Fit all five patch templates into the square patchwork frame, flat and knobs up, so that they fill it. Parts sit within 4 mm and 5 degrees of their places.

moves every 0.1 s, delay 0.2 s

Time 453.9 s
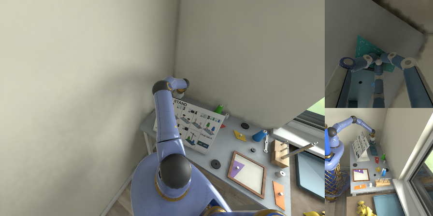C549 R532688439487594533564483575010t500487646i511506646m487507646e499594358

R541483468498499501500
R542486468497499501500i496498498e519488496
R543491467
R543495466498500501500i497498498
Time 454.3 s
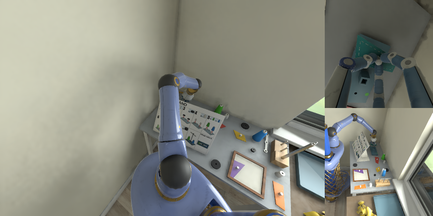C549 R549680425485594531564485575011t500487646i511506646m487507646e506584356

R544499466498500501500
R544501467498500501500
R544503467498500501500e528503498
R545503467498500501500e525511501
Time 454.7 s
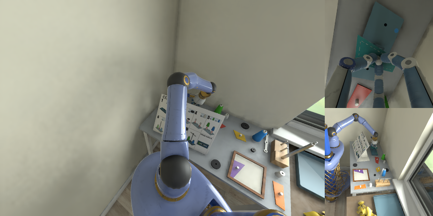C549 R567679410484595528564488576011t500488646i511506646m487508647e516581354

R545504467498500501500e526514501
R543504468499500501500e530511498
R543504467499500501500
R543504465499500501500
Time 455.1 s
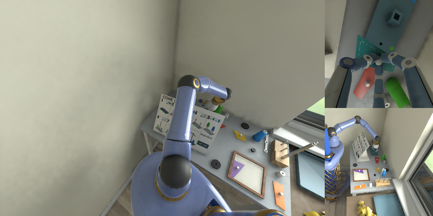C549 R585680396482595526564491576011t500488646i511506646m487508647e527584353

R542504464499500501500
R541504463
R539504462499500500500
R537505460
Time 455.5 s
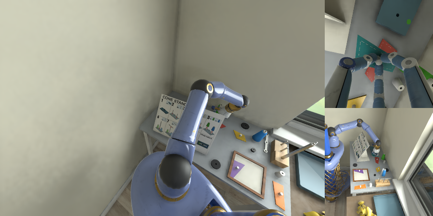C549 R602682381480595525564494576011t500488646i511506646m487508647e542587350

R534505457e528510487
R531504456
R527504454500500499500
R525504452501500498500
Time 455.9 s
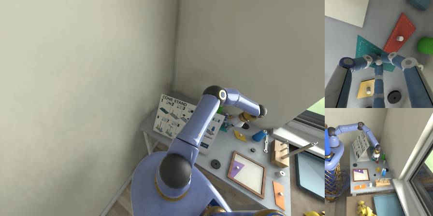C549 R617684363480595524564495576011t500488646i511506646m487508647e555591344

R522504450
R520504449501499498500
R519504449501499497500
R518504449
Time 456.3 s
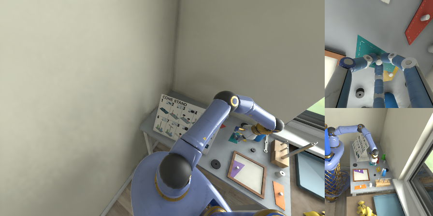C549 R627686342481595525564493576011t500488646i511506646m487508647e565592336

R517504448501500498500
R518504448501499498500e520507477
R518504448501499497500
R518504448
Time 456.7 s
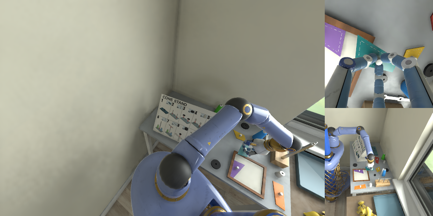C549 R634688320484595527563489577011t500488646i511506646m487508647e574592327

R518504449501500498500
R516504453501500498500
R512503465
R508501478500500498500
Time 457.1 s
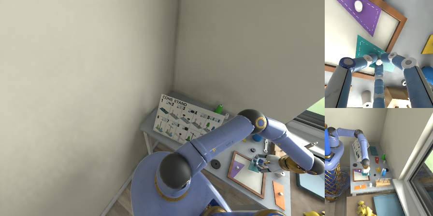C549 R641690298486595528562487577011t500488646i511506646m487508647e582596314

R503500490
hold
hold
hold
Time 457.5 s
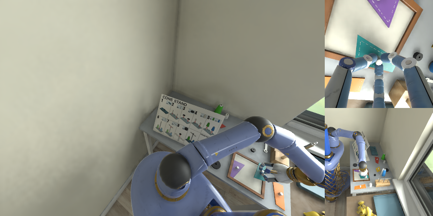C549 R644690290487595528562485577011t500488646i511506646m487508647e586598307

hold
R500500501
hold
R501500501
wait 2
R499500500
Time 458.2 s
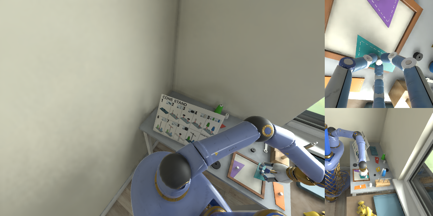C549 R644690290488595528562485577011t500488646i511506646m487508647e586598307

R499501500
R500504499499502500500
R500508498498504501500
R499510498
R499509499499501500500
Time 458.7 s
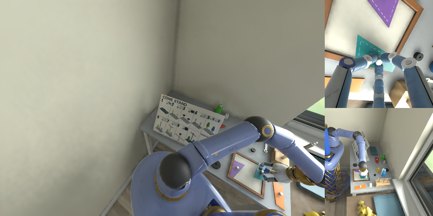C549 R644691290488595527562486577011t500488646i511506646m487508647e586598307

R500508500
R500507500
R500506499
R499505500
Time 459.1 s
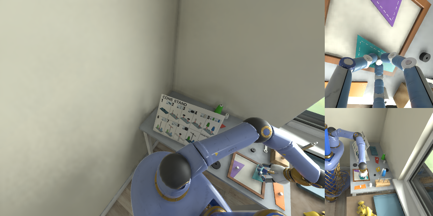C549 R644695290488596526564487575011t500488646i511506646m487508647e587601308

R499504500
R500503500
R503502500
R504501501
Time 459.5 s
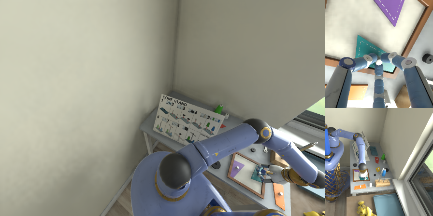C549 R644698290488596526564488575011t500488646i511506646m487508647e587602307

R503500501
Ri497498499m505496497
hold
hold
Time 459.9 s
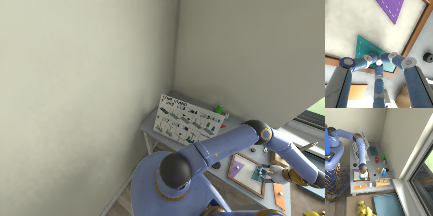C549 R645698290488596526564488576011t500488646i511506646m487508646e587603307

Rt500502499i498499499m502498499
Rt500499500i500500499m500500501
Ri501500500m499501500
Rt500498500i502501500m499501500
Rt500498500i502501500m498501499
Rt500497500i503502500m497501500
Rt500495500i504503500m496502500
R500500500t500495500
Rm498501500
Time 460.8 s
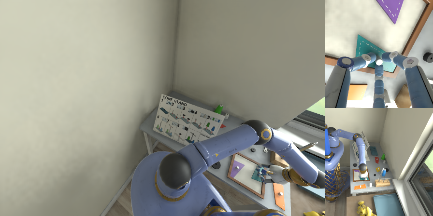C549 R645698290488596526564487575016t500485646i514508646m485509646e587603307

hold
hold
Ri501500500
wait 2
R501495499501503500500
R502491497501507499500
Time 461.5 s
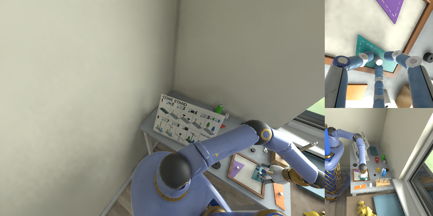C549 R645698290488596526564488575025t500480646i517510646m482510647e587603307

R503486496499509500500
R503484496496510501500
R503487497494513501500
R504491499492517501500e494500515
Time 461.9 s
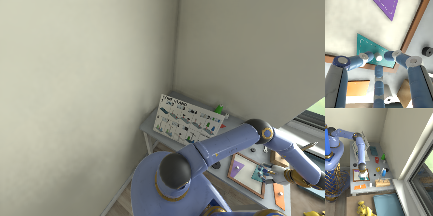C549 R646695289491596527570487570025t500480646i518510646m482510647e587600307

R505494500492518501500
R505496500492518500500
R506496499493518498500
R506496499494518497500
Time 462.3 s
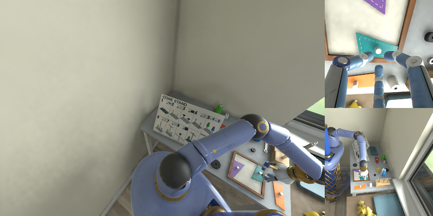C549 R648690288495598519585494553025t500480646i518510646m482510647e585599311

R508496498494518497500
R509496497494518496500
R510496498494518495500e496496507
R511496496494518495500e495495506
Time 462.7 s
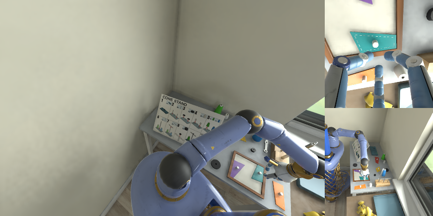C549 R651689287502599510596495529025t500480646i518510646m482510647e582599316

R511496494494518495500
R512497494494518494500
R513497493494518493500e497501505
R514497491494518493500e498499502
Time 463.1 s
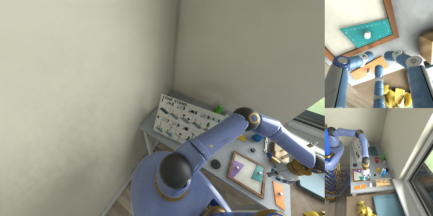C549 R656687285511599500599489504025t500480646i518510646m482510647e580599319

R514497490493517493500e499499501
R514497491493517492500e498502504
R513498490494517491500e498507506
R512498489494517491500e498506505
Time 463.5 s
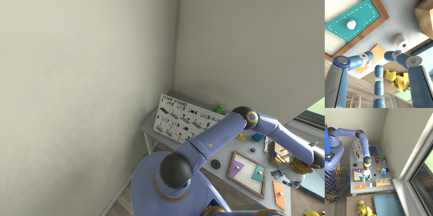C549 R662686281519597488596479480025t500480646i518510646m482510647e580599321

R511499489494517491500e498503503
R510498489494516490500e498504504
R508499489495516489500e498505505
R506499490495516489500e498504505
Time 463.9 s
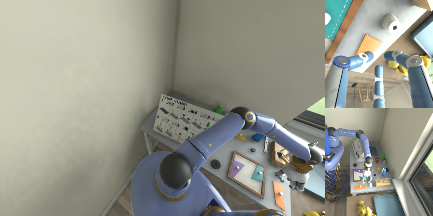C549 R667685276526593474584464459025t500480646i518510646m482510647e579601322

R504500490496516489500e497507507
R503501491496516488500e494509510
R500501493497516487500e493507511
R498501494497515487500e493504510
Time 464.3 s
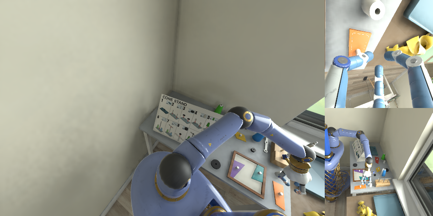C549 R670684271533586461566449444025t500480646i518510646m482510647e579603324

R496502495498514487500e493506511
R495502495499514486500e492507512
R493503496500514486500e490507513
R491503497501514485500e489508514
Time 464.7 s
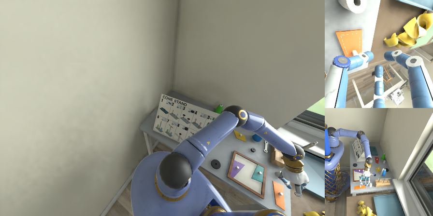C549 R670684268539577450542437434025t500480646i518510646m482510647e576605328

R490503498502513485500e488510515
R490504498503511485500e489507513
R491504499504510485500e490505511
R491504499505509484500e491504510
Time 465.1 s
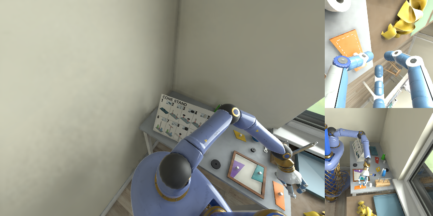C549 R667685267544569443514432428025t500480646i518510646m482510647e572608333

R491505498507508484500e492501508
R492506498509506484500e495495504
R494508497511505484500
R495509498512504485500
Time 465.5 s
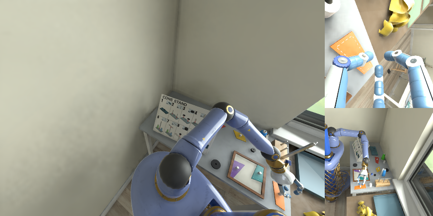C549 R664687266552563442489438422025t500480646i518510646m482510647e568610337

R496507499511502489500
R497504500509500493500
R499502501
hold
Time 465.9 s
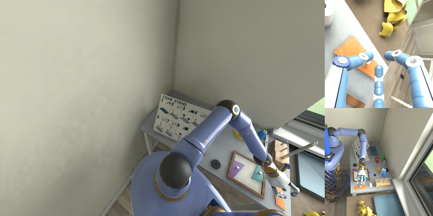C549 R662690265562560449473455415025t500480646i518510646m482510647e571602333

hold
hold
R500499500501500500500
hold
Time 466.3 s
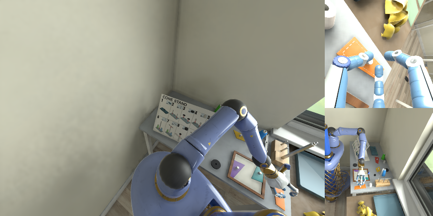C549 R661691266564560452472460413025t500480646i518510646m482510647e573598329

R500503499
R499509497
R499512497
R500512498
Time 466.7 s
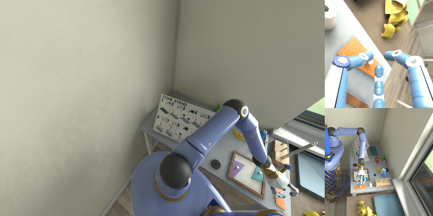C549 R661691266564560452472460413025t500480646i518510646m482510647e574597329

R501511499
R500508499
R500504500
hold
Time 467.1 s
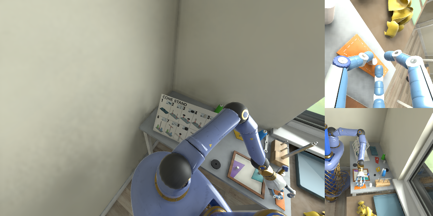C549 R661697265564560452472460413025t500480646i518510646m482510647e575601328

hold
hold
Rt500505500i496498500m505497500
R500500500t500510500i491495500m509495500
Rt500502499i497499499m503498498
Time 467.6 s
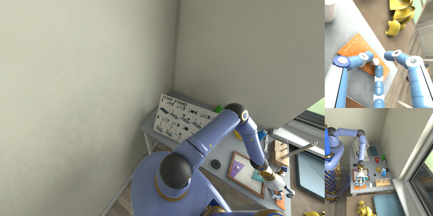C549 R662698265564560452472460413025t500480646i518510646m482510647e576602328

Rt500505498i493496497m508495496
Rt500504497
Rt500505498i495497498
hold
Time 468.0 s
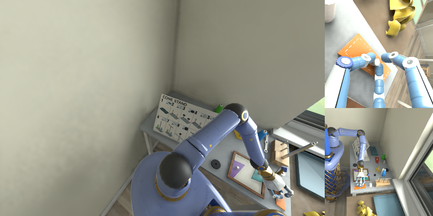C549 R662698265564560452472460413013t500485646i511506645m488508646e576602328

Rt500505498
R500498500m505494497
R500496500
R500492500
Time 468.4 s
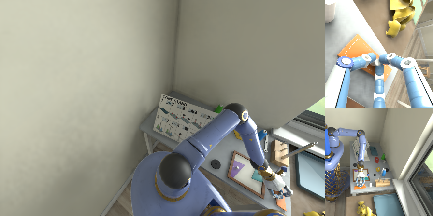C549 R662698265564560452472460413009t500486645i508504643m488508646e576602328

R500487500
R500485500
R500486500
R500489500m504494497
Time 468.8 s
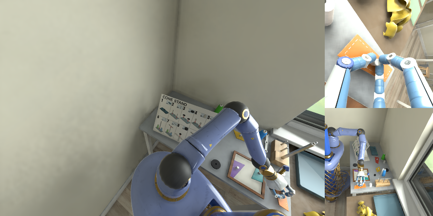C549 R662694265564560452472460413009t500485646i507504643m488508646e575599328

hold
hold
hold
R499495501500498500500t500504499m503494498
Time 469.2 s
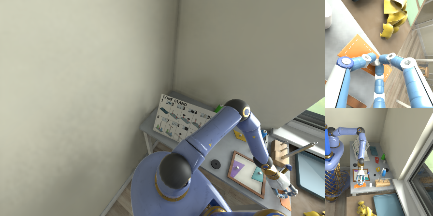C549 R661690265564560452472460413009t500485646i507504643m488508646e574595328

R498489503500494500500t500503499i501500500m502494498
R494485509501489500500i501501501
R489484515501484500500m502495498e498463479
R487486519500482500500i501501501e495470485
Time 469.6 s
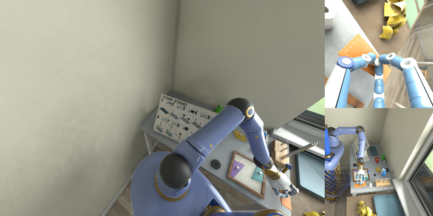C549 R661688265566560456477460411010t500485646i508504643m487507646e574591325

R486491520500481500500e496478488
R487495519501480500500e497485492
R487496518501480500500e497491496
R487497517501480500500i501500500e497496500
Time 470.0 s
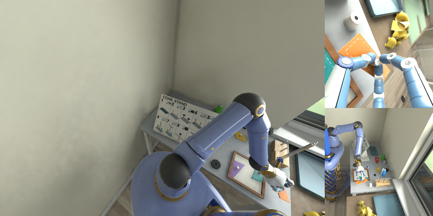C549 R656683273575560474500460408011t500485646i508505644m487507646e573579319

R487498516501480500500m503496499e498500503
R487499516501480501500e499505506
R488500516500481501500e500509508
R488501515500481500500e501514511
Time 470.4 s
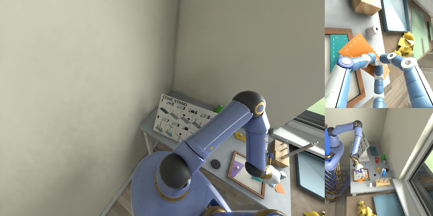C549 R650682281579561497526461412011t500485646i509505644m486507647e571577319

R489501515501480500500e501519514
R488501515501480500500e502519511
R488501516500480500500e504513503
R489502516500481500500e506508498
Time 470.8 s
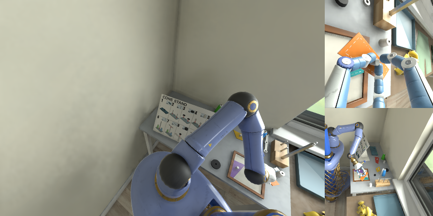C549 R645682289576562519550461423011t500485646i509505644m486507647e571582323

R489503516501481500500
R488504517501480500500
R487506518500480500500
R488510518500481500500
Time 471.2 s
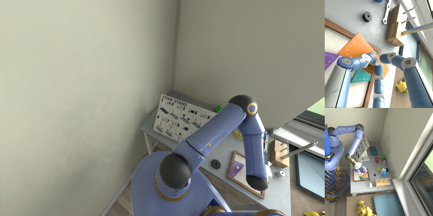C549 R640684296568562539570462439011t500485646i509505644m486507647e573586324

R489513517500482500500
R492513512501486500500e507517500
R496511506501492500500
R499507501500496500500
